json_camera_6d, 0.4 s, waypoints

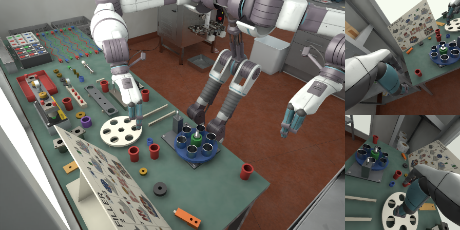R -147 3 891, -3 74 67, 36 63 -69, 62, tips 21 2 153, 21 114 155, 9 54 92. L 361 38 701, -3 75 66, 72 -44 53, 27, tips 21 -25 153, 22 -91 155, 9 -54 93. Base. Camera 710, 3 -74 -67
{"right": {"position": [-0.147, 0.003, 0.891], "rotation": [0.933, -0.220, 0.285, 0.359, 0.633, -0.686], "gripper": 0.062, "thumb": [0.021, 0.002, 0.153], "index": [0.021, 0.114, 0.155], "middle": [0.009, 0.054, 0.092]}, "left": {"position": [0.361, 0.038, 0.701], "rotation": [-0.689, -0.497, 0.528, 0.725, -0.441, 0.530], "gripper": 0.027, "thumb": [0.021, -0.025, 0.153], "index": [0.022, -0.091, 0.155], "middle": [0.009, -0.054, 0.093]}, "base": [0.000, 0.000, 0.000]}

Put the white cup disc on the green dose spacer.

{"right": {"position": [-0.212, 0.031, 0.925], "rotation": [0.743, -0.430, 0.513, 0.668, 0.512, -0.539], "gripper": 0.061, "thumb": [0.021, 0.002, 0.153], "index": [0.021, 0.114, 0.155], "middle": [0.009, 0.055, 0.092]}, "left": {"position": [0.361, 0.038, 0.701], "rotation": [-0.689, -0.497, 0.528, 0.725, -0.441, 0.530], "gripper": 0.027, "thumb": [0.021, -0.025, 0.153], "index": [0.022, -0.090, 0.155], "middle": [0.008, -0.055, 0.093]}, "base": [0.000, 0.000, 0.000]}
